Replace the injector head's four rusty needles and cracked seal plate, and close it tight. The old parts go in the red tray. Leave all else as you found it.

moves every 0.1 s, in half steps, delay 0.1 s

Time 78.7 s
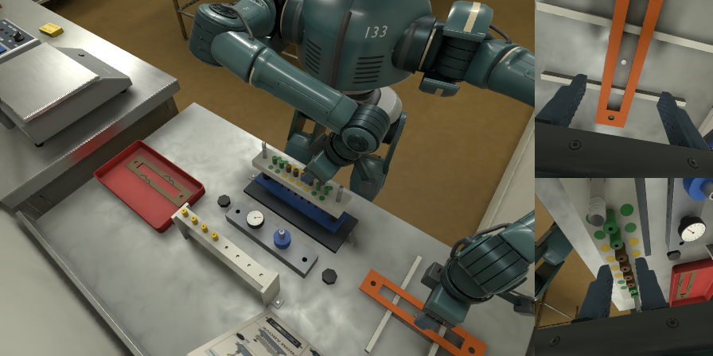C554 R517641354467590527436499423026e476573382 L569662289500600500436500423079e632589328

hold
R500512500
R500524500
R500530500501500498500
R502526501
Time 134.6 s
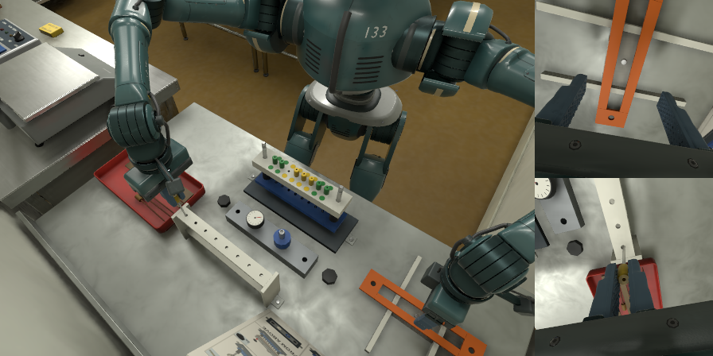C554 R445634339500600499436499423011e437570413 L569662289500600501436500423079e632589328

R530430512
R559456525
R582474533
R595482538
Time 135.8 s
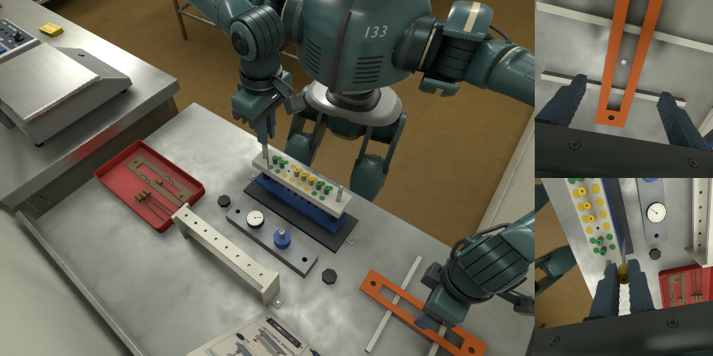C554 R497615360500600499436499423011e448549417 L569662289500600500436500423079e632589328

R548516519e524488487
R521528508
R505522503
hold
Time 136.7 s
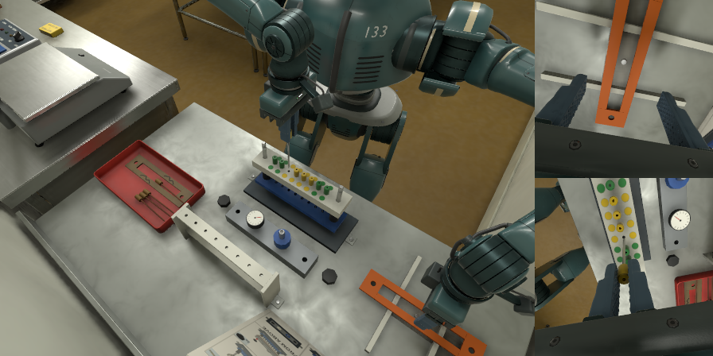C554 R506619364500600500436500423011e454547414 L569662289500600500436500423079e632589328

R500518500
R500518500
R500516500
R500510500
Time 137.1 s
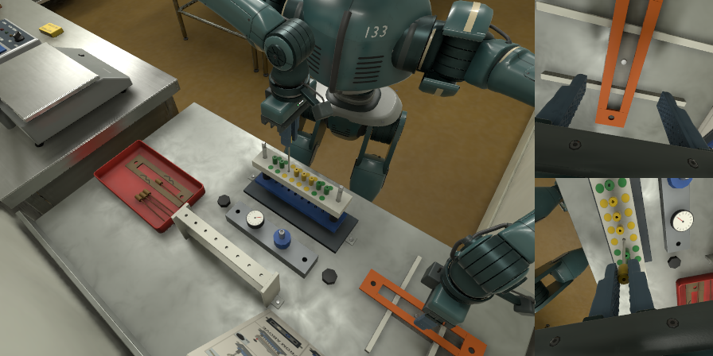C554 R506623363500600500436500423011e454548412 L569662289500600500436500423079e632589328

hold
hold
R500524500 L503520499
R500550500 L504540497
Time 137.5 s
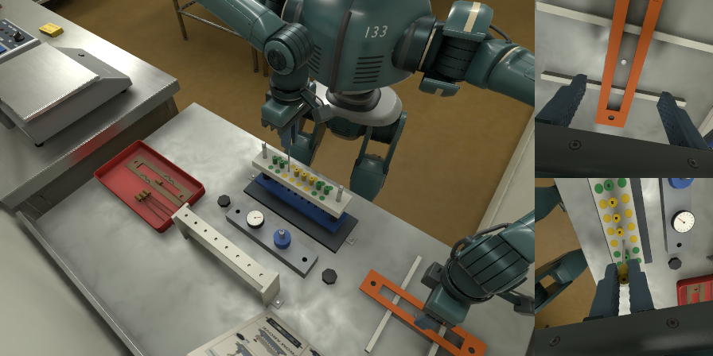C554 R506624363500600500436500423011e453548412 L569662289500600500436500423079e632589328

R500564500 L504554497e490514493
R502566501 L504554497e491508496
R502566501e508518475 L504548497e493512496
R502562501e508516475 L503538499
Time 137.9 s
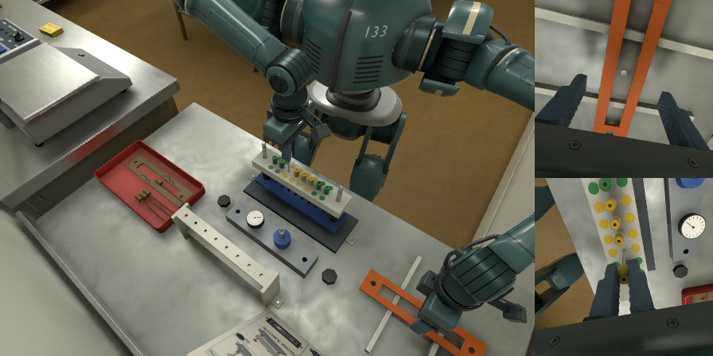C554 R506637363499600500436500423011e454553407 L570672289500600501436500423079e631591327

R502548501e505512480 L502532501
R499534502e504512487 L500528500
R500516500 L500516500
hold
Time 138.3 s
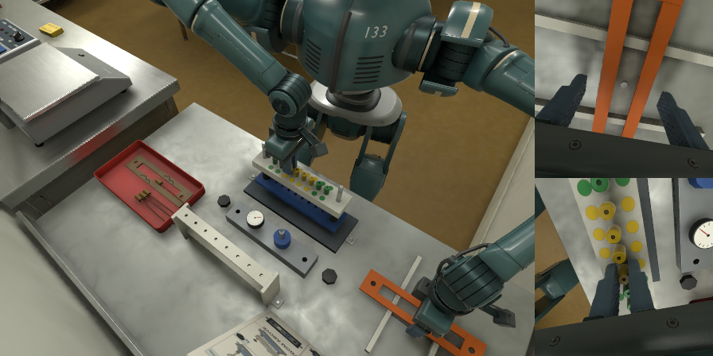C554 R506648363499600500436499423011e455556403 L571680289500600501436500423079e629594326

hold
R500498500500500500515 L500498500498500499460
L500498500498500499460
L500500500500498500460
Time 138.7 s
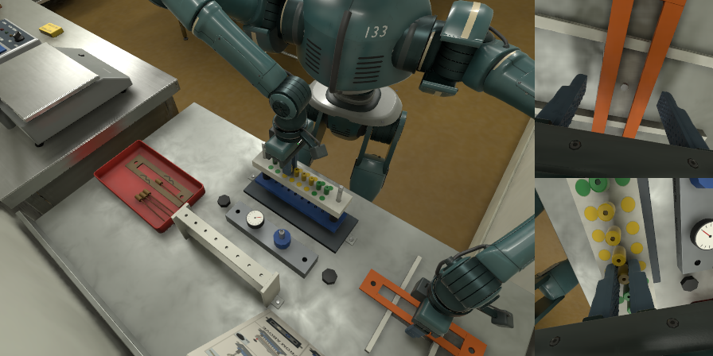C554 R506648363499600500436500423016e455556402 L571680289500600500436500423075e629594326

L501500498500498500460
L501500498500500500460
L500500500500502500490
L500500500500500500490
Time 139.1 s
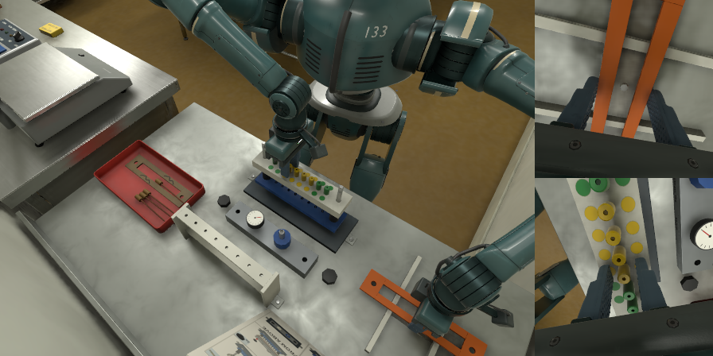C554 R506648363499600500436500423026e455556402 L571680288500600500436500423055e629594326

L500500500500500500490
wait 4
R500474500 L499474502
R498446499 L496446505
R492428503 L487422518
R482428509500500500508 L478414531
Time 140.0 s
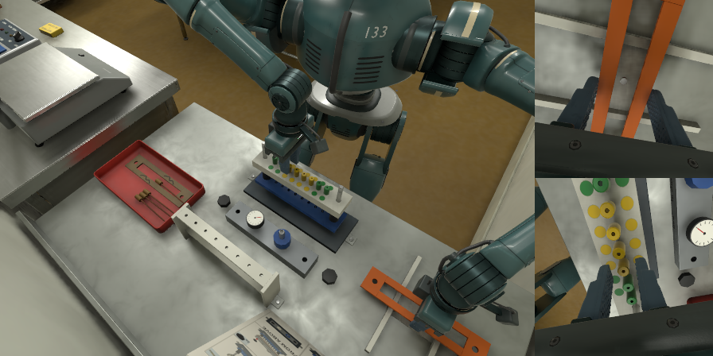C554 R506642363499600500436500423026e454554405 L570675289500600500436500423055e631593327

R462448524 L472410535
R440472540500500500513 L470410539e499462506
R425488548e447502576 L469410540
R419496552500500500509e446508583 L469412540
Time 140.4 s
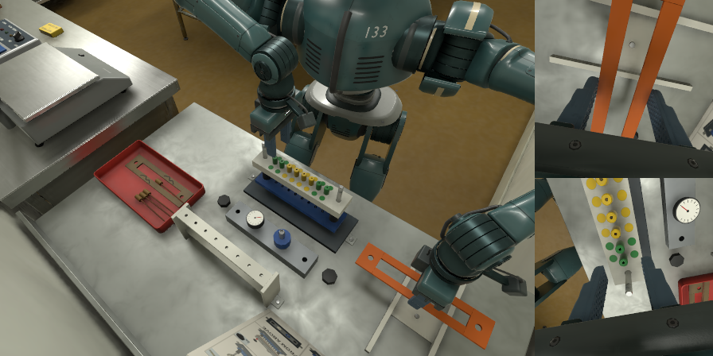C554 R498631368500600500436500423043e447551417 L565656296500600500436500423055e632586329

R415498554 L469416540
R415500554502500501509 L467422544
R416500552 L461440552
R416498552500500500508 L452462561
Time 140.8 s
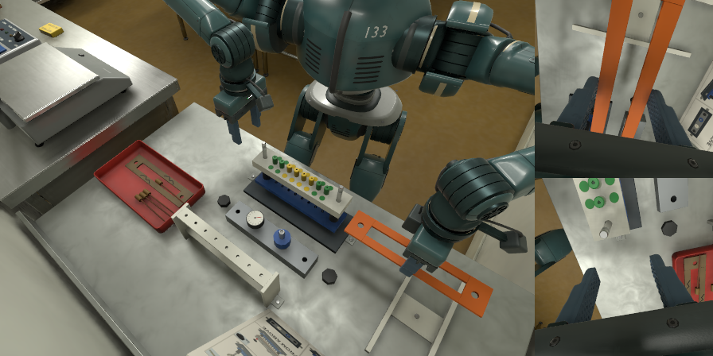C554 R480630380500600500436500423061e435555436 L558637305500600499436500423055e630578330

R416498552e457564597 L445482571
R420498550499500502505e465572590 L440496577
R432500543e478562572 L439504579
R448500533 L439506579503500499500
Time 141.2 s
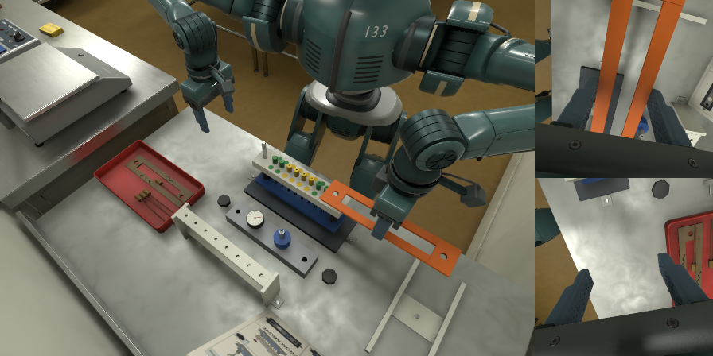C554 R462630391501600499436500423074e425568457 L546632320500600499436500423055e622573328

R472500517 L439504579e429474494
R488500505 L439504579e425474499
L440504577e426476501
L441504576
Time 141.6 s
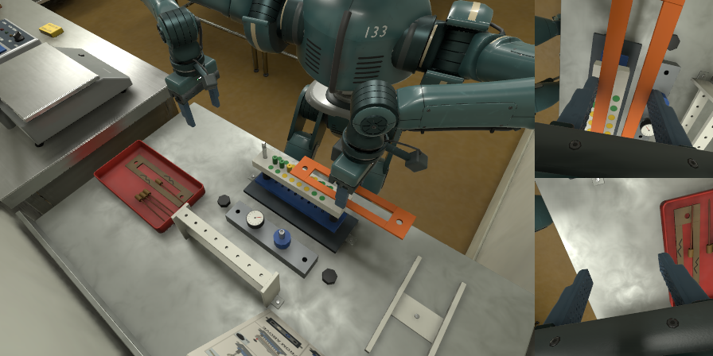C554 R455630396500600499437500423074e424575464 L532633337501600500436500423055e607568326

L449502564
L461502548500500500500
L479502525
L494500508
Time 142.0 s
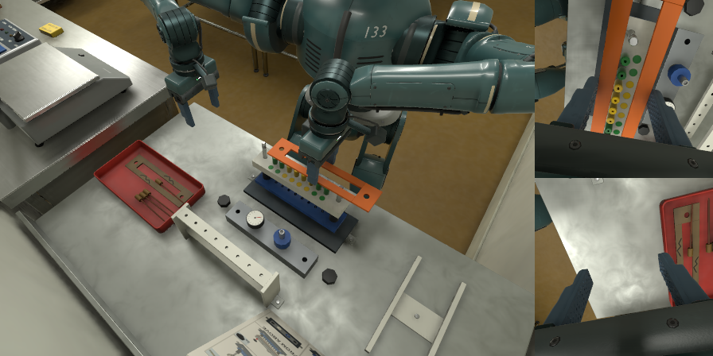C554 R455630396500600499436499423074e424575464 L521634352500600500436500423055e592564327

hold
hold
hold
hold
L489500508
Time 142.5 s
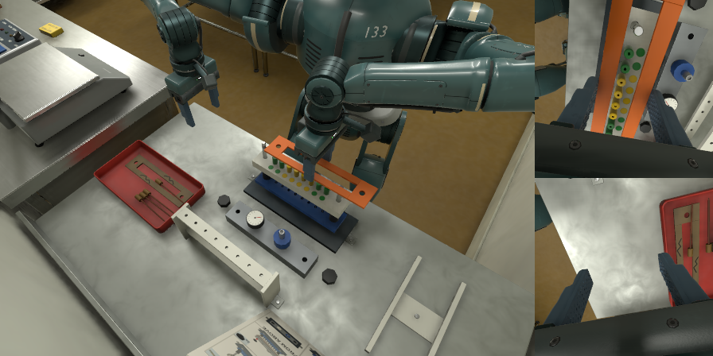C554 R455630396500600499436499423074e424575464 L520634353500600500436500423055e591564328

L478502518
R500500500 L472502522
L472502522
L473502523499500502500
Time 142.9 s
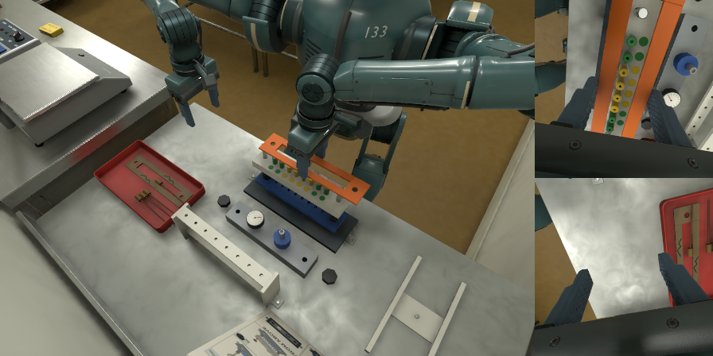C554 R455630396500600499436499423074e424575464 L516634356500600500436500423055e586564328

L477502520
L486508511
L496514505
L500516500
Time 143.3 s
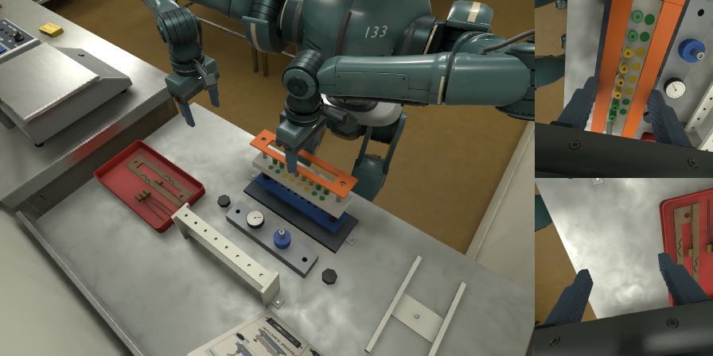C554 R455630396500600499436499423074e424575464 L512635360500600500436500423055e580564330

L500514500
L500508500
hold
hold
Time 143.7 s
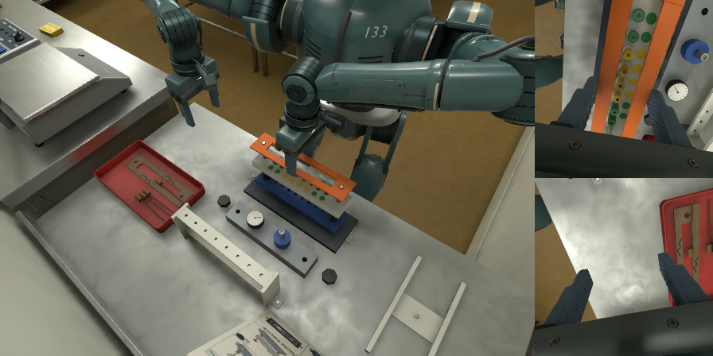C554 R455630396500600499436499423074e424575464 L511638360499600500436500423055e579565329

L500506500
L500512500
L500514500
L500512500502500501500e500500500
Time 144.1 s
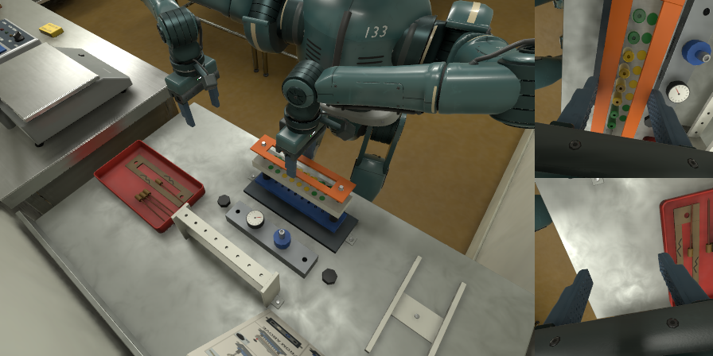C554 R455630396500600499436499423074e424575464 L511640360500600500436500423055e579566329

L500512500
L500512500
hold
L501502498
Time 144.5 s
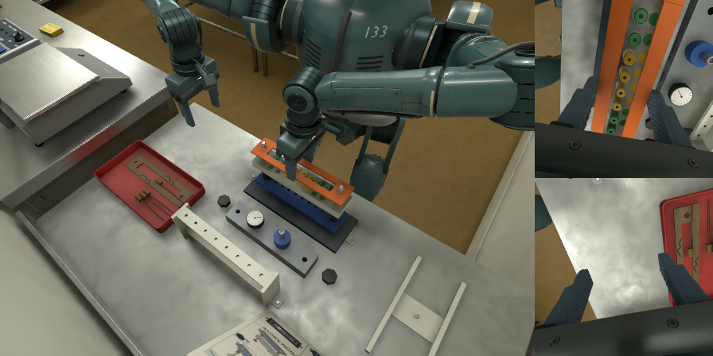C554 R455630396500600499436499423074e424575464 L512643360499600501436500423055e579566329

hold
hold
L500516500
L500534500
L500536500
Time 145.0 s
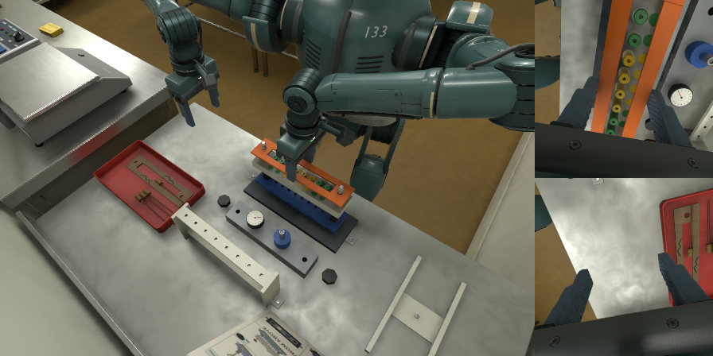C554 R455630396500600499436499423074e424575464 L512644360499600501436500423055e579567328

L500528500
L500516500
L500506500500500500521
hold
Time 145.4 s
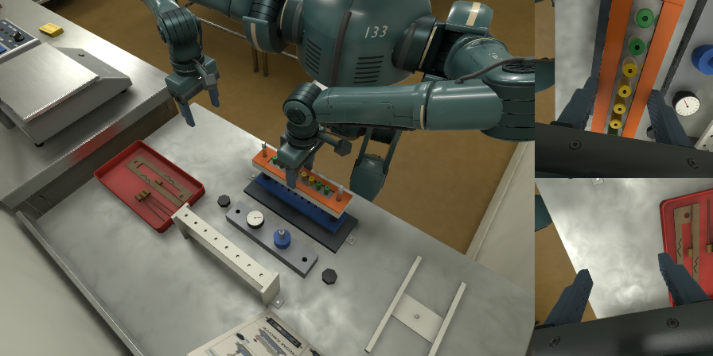C554 R455630396500600499436499423074e424575464 L512650360499600501436500423055e577570328

hold
hold
hold
hold
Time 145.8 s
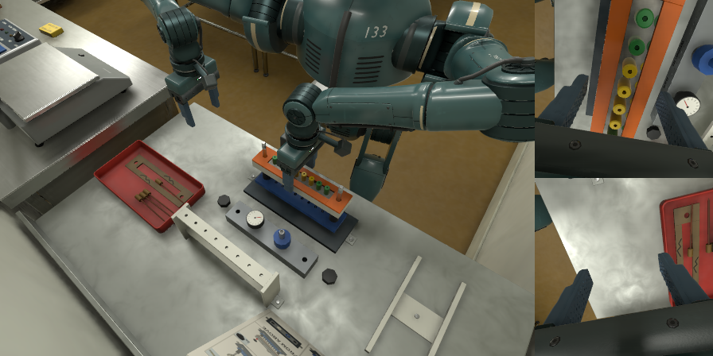C554 R455630396500600499436499423074e424575464 L512650360499600501436500423076e577570328

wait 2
L500472500
L499446497
L487442485
L473456469
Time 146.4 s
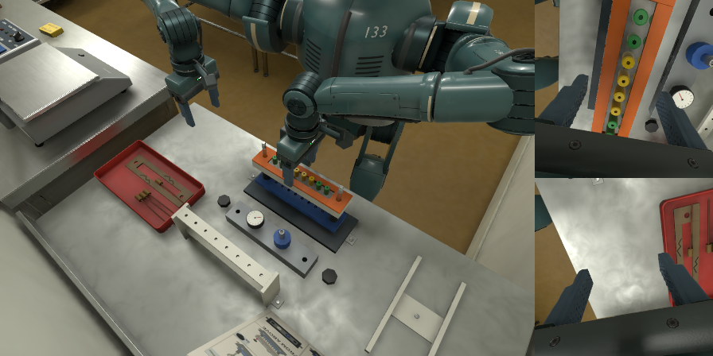C554 R455630396500600499436499423074e424575464 L511643359499600501436500423076e578568328

L455482447
L440504431498500499500e465516503
L437520424e458524504
L441528429e456532503
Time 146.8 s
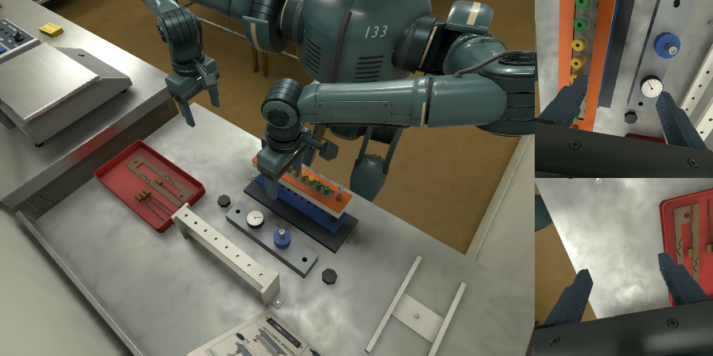C554 R455630396500600499436499423074e424575464 L501640347500600500436500423076e575569329

L455546447e464538500
L472564466
L486568482
L496558494
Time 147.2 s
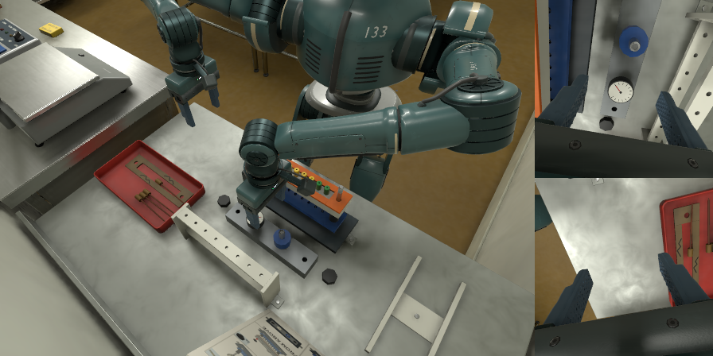C554 R455630396500600499436499423074e424575464 L493651337500600501436501423076e567577329

L500536500
hold
hold
hold
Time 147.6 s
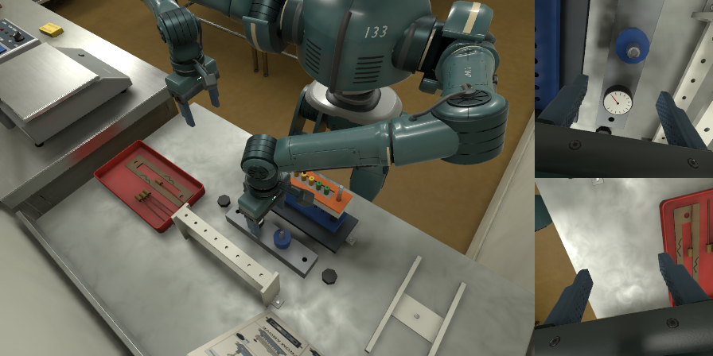C554 R455630396500600499436499423074e424575464 L492658337500600500436500423076e566581328

L498520499
L498540499
L501558498
L501564498
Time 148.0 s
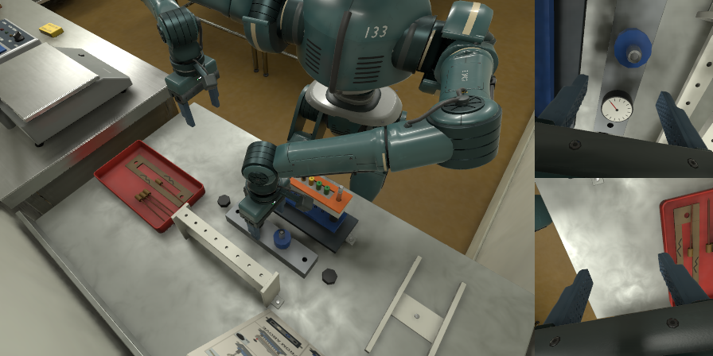C554 R455630396500600499436499423074e424575464 L492663337500600500436500423076e565583328

L500562500
L500556500
L500546500
L500536500
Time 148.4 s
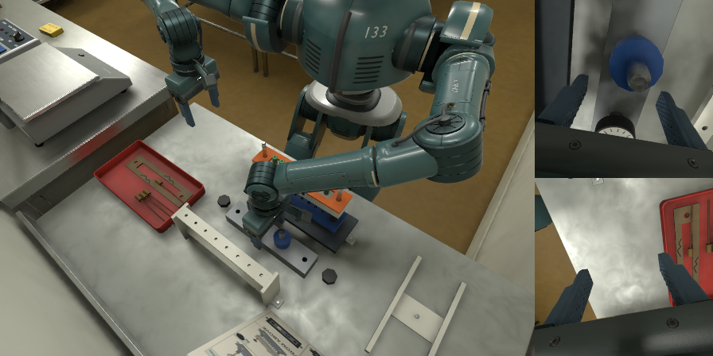C554 R455630396500600499436499423074e424575464 L492676337500600500436500423076e563591328

L500520500
hold
hold
L500498500501500498460
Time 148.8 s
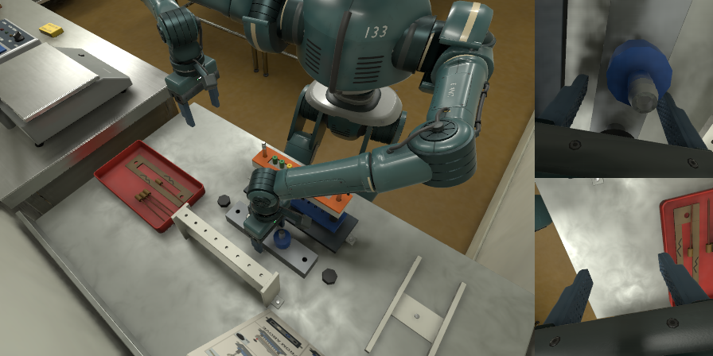C554 R455630396500600499436499423074e424575464 L492680337500600500436500423076e562594328

L500498500501500498460
L498500499500500500460
L500500500500500500460
L500500500500500500460
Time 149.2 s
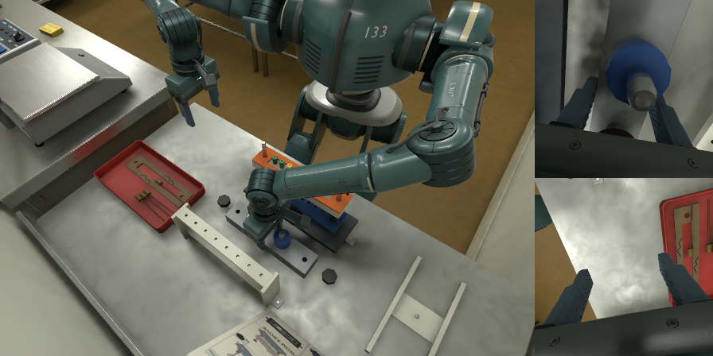C554 R455630396500600499436499423074e424575464 L492680337500600500436501423056e562594328

L500500500500500500490
L500500500500500500490
L500500500500500500490
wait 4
L500472500
L500440500e509460500
L496406500499500502500e513440502
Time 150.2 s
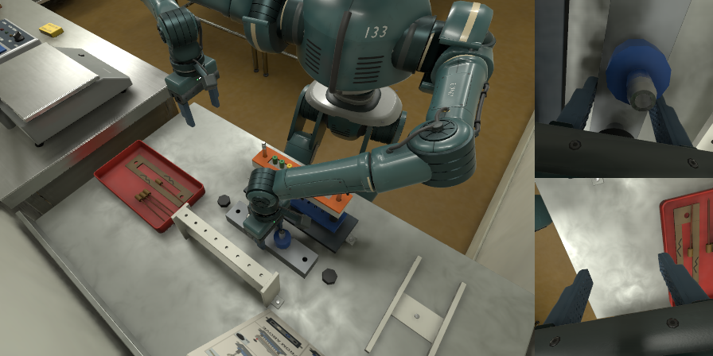C554 R455630396500600499436500423074e424575464 L493679337501600501436501423056e562593328

L499386502
L500380500
L500384500
L499388502
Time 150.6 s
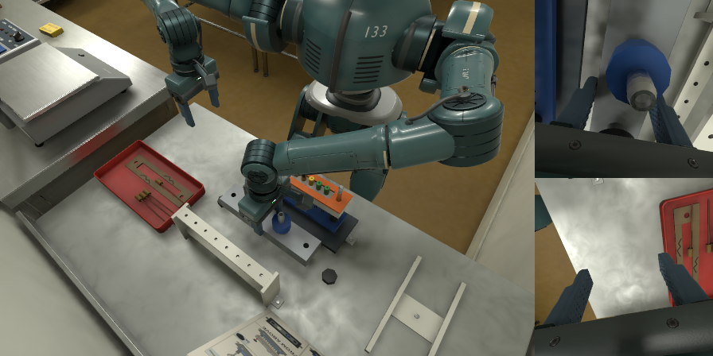C554 R455630396500600499436500423074e424575464 L492657337500600500436500423056e565581328

L501390503
L508400511
L518420522
L532446540
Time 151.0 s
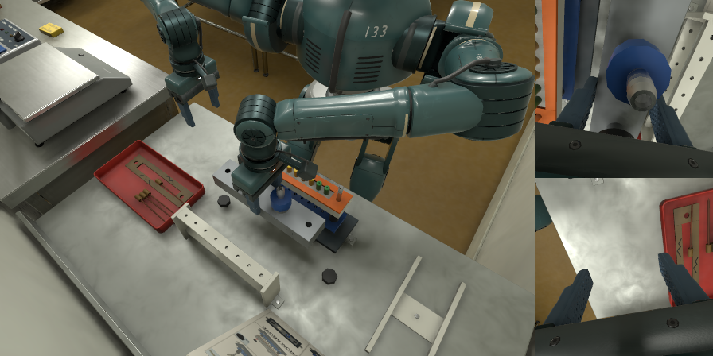C554 R455630396500600499436500423074e424575464 L493635337500600501436501423056e569571330

L546470556e537466502
L558490568e541470502
L563504576e540478500
L556508568e531484500
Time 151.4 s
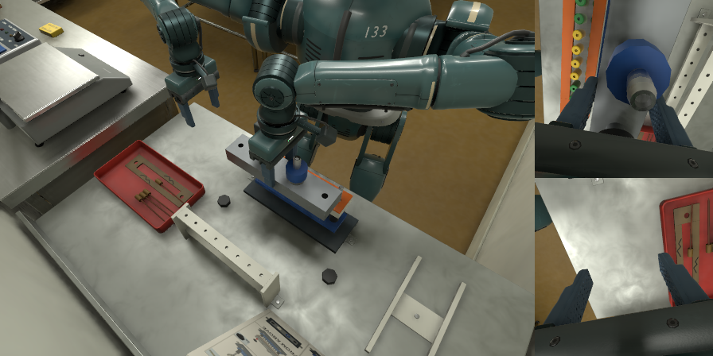C554 R455630396500600499436500423074e424575464 L502628348500600500436500423056e576564331

L544504551e520488501
L524500528e511494501
Le502498501
hold
